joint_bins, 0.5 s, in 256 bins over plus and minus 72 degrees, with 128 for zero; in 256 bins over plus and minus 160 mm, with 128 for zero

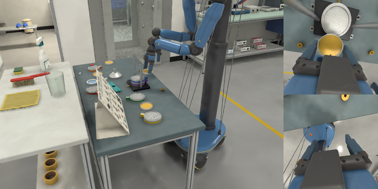R joints 9 -21 126 0 -105 -9, 299 -250 134, 1 0 -100, 1 -100 0, 93. L joints -41 12 89 -8 -93 41, 448 -65 123, 20 1 -98, 1 -100 -1, 85. Torso joints 779. Base. Camera 1031 1500 822, -28 -83 -48, -94 33 -2

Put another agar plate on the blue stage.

128 128 128 128 128 128 253 137 145 102 129 138 121 227 128 128 128 128
